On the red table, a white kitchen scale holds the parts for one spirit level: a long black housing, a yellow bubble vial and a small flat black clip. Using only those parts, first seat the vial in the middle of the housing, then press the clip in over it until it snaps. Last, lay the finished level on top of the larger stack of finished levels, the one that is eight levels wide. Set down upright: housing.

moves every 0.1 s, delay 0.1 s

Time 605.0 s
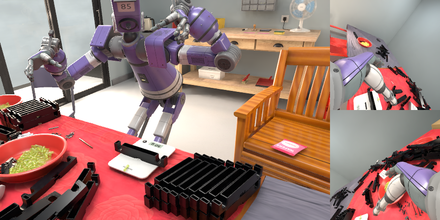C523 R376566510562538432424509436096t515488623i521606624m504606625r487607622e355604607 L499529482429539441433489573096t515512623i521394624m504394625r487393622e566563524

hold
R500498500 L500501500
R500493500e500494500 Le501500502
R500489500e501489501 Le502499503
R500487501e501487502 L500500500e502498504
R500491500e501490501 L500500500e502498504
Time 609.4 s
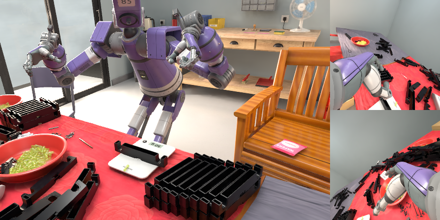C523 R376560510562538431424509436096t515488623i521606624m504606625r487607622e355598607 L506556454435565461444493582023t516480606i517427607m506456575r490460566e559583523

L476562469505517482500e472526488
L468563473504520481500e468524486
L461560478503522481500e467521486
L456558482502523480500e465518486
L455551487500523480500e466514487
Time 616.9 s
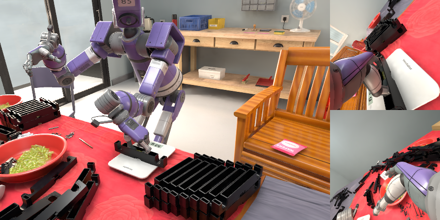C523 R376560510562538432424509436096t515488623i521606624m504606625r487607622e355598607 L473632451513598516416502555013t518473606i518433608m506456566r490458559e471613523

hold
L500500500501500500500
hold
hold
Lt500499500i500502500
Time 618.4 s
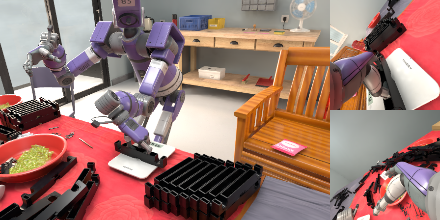C523 R376560510562538432424509436096t515488623i521606624m504606625r487607622e355598607 L473632451513598517416502555022t516479606i517427608m506457571r490459563e471612523

Lm500500502r500500502
L500496500
L500489500
L500483501498501501500
L501482501494501504500
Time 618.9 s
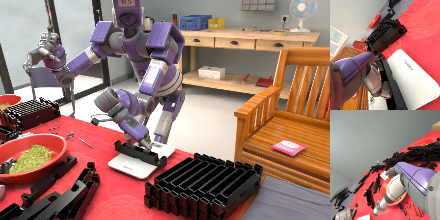C523 R376560510562538432424509436096t515488623i521606624m504606625r487607622e355598607 L473629451513598516417502555022t516479606i517427608m506457574r490459566e470612522

L501485502493501506500
L501489501494501506500e505505502
L500494501496500504500e506504500
hold
hold
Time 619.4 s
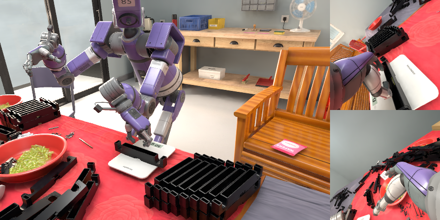C523 R376560510562538432424509436096t515488623i521606624m504606625r487607622e355598607 L473623452505600507417500556022t516479606i517427608m506457574r490459566e472614523

hold
L506500508501500499500t499505501i499495500e497503507
L511501516503500498500t499506501i499494500e494506514
L513507520503499497500e496510517
L512514519503499497500
L507520512e508512512
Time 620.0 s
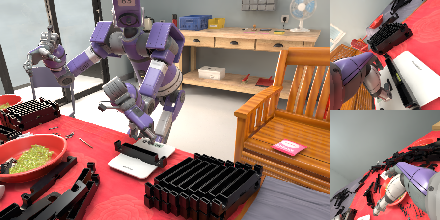C523 R376560510562538432424509436096t515488623i521606624m504606625r487607622e355598607 L476624457507599509417501556030t516484607i516422608m506457574r490459566e471616528

L503522504e513510507
L500522500e515508503
L500518500e514506502
L500513500e509504502
L500509500
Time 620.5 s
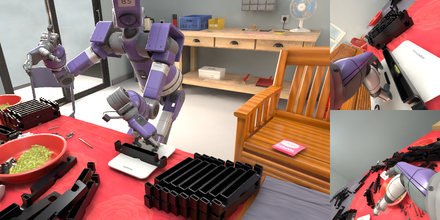C523 R376560510562538432424509436096t515488623i521606624m504606625r487607622e355598607 L478635460508599511417501555031t515485607i516421608m506457574r490459566e477621532

L500505500
hold
hold
Lt501497499i501503500
Lt501491499i501509500
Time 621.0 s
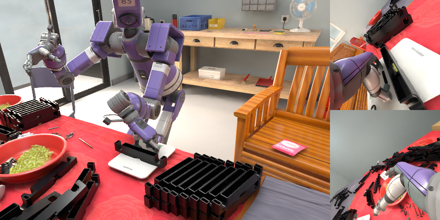C523 R376560510562538432424509436096t515488623i521606624m504606625r487607622e355598607 L478637460508599511417501555031t515485607i516421608m506457574r490459566e478622532

Lt501496500i500502500
Lt500497499i500504499m500500498r500500498
Lt500497499i500503499m500500497r500500497
Lm500500497
Lm500500497r500500497
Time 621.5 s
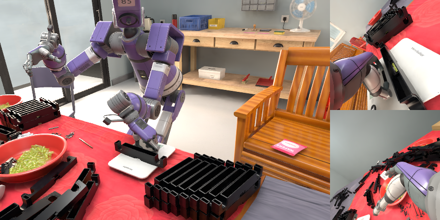C523 R376560510562538432424509436096t515488623i521606624m504606625r487607622e355598607 L478637460508599511417501555024t516480606i516426607m506456572r490459564e478622532

L500501500m500500497r500500497
Lm500500497
Lm500500497r500500497
L500501500t501496499m500500497
hold
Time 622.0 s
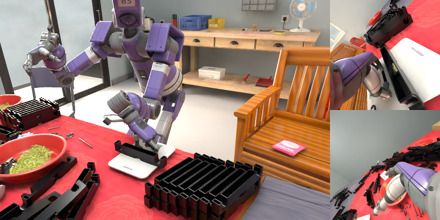C523 R376560510562538432424509436096t515488623i521606624m504606625r487607622e355598607 L478637460508599511417501555024t516480606i516426607m506456568r490459560e478622533

L500502500m500499498r500499499
hold
L500501500
Lm500500499r500499499
hold
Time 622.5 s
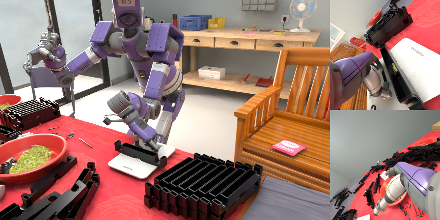C523 R376560510562538431424509436096t515488623i521606624m504606625r487607622e355598607 L478637460508599511417501555024t517480606i516426607m506455565r490458558e478622533

hold
L500491500
L500481499e492494494
L498470496499500501500i501505499e484489491
L494467492497501502500e481486489
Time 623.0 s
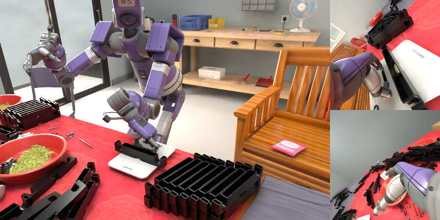C523 R376560510562538432424509436096t515488623i521606624m504606625r487607622e355598607 L478634460508599511417501555024t517480606i516426608m506456564r490458557e476621531

L489478484494501504500e491488488
L486493480493501506500e503494489
L488500482493501505500e505497492
L492501487495500504500
L496501494497500502500
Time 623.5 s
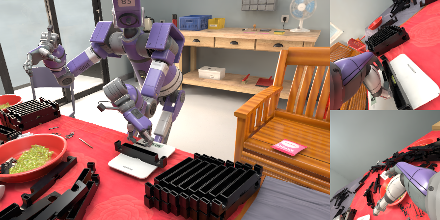C523 R376560510562538432424509436096t515488623i521606624m504606625r487607622e355598607 L473625452501600502417500556024t517480606i517426608m506456564r490458557e473616526

hold
L500500500
hold
L500501500
L500506500
L500512500499501500500
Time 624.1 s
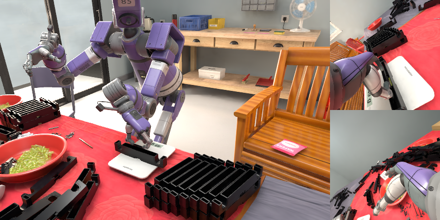C523 R376560510562538432424509436096t515488623i521606624m504606625r487607622e355598607 L472625451499600499417500556024t517480606i517426608m506456564r490458557e473616526

L500513500e506506505
L500511500e507505502
L500509500e505503501
L500507500
L500503500
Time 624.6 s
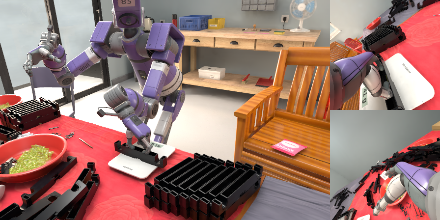C523 R376560510562538432424509436096t515488623i521606624m504606625r487607622e355598607 L472631450500600498418501557024t517480606i517426608m506456564r490458557e475619528

hold
hold
Lt499497500i500504499
Lt500499500i500502500
Lt500501500i500499500
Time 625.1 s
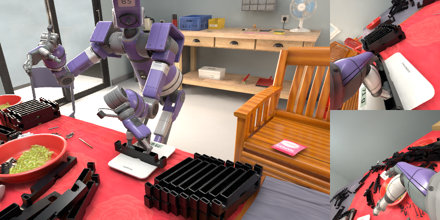C523 R376560510562538432424509436096t515488623i521606624m504606625r487607622e355598607 L472632450499600498418501557024t517480606i517426608m506456564r490458557e475619528

hold
Lt500502500i500497500
Lt500503500i500497500
Lt499503500i499497500
Lt500503500i500498500
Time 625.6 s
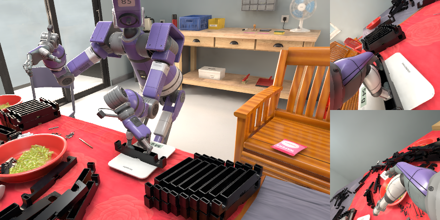C523 R376560510562538432424509436096t515488623i521606624m504606625r487607622e355598607 L472632450499600498418501557027t517482607i517424608m506456564r490458557e475619528

hold
Lt500501500
L500499500
L500492500
L500482500m500500501r500500501
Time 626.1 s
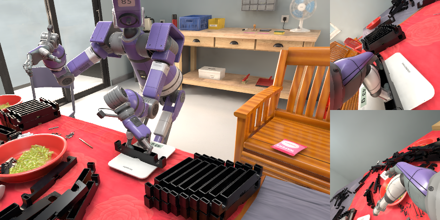C523 R376560510562538432424509436096t515488623i521606624m504606625r487607622e355598607 L472631451499600498418501557030t516484607i517422608m506456564r490458557e475619528

L500474501496499496500m500501505r500501504
L499472503492499490500i499500500m500501507r500501505
L498476504491500489500m500501507r500501506
L498484503493500491500m500500505r500501505
L499492501496500494500
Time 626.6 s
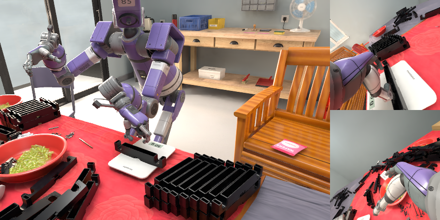C523 R376560510562538432424509436096t515488623i521606624m504606625r487607622e355598607 L472619451510599489418514556030t516484607i516422608m506457571r490459562e475617526

Lm500500502
Lm500500501r500500501
hold
hold
Lt508495503i500494502m500500504
Lt534479503i501474507m499495523r500501513
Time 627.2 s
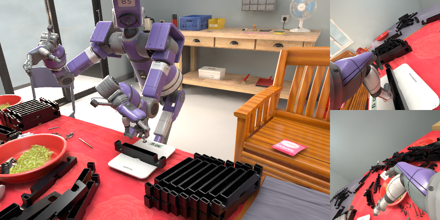C523 R376560510562538432424509436096t515488623i521606624m504606625r487607622e355598607 L472617451515598486419521555030t517484607i516422608m506457574r490459566e475618526

Lt550458493i505453501m497458550r497483543
Lt545441478i507449492m497405535r494434552
Lt517435466i508463486m497399507r493401523
Lt492448470i507480487m502431482r495415494
Lt489470478i505493494
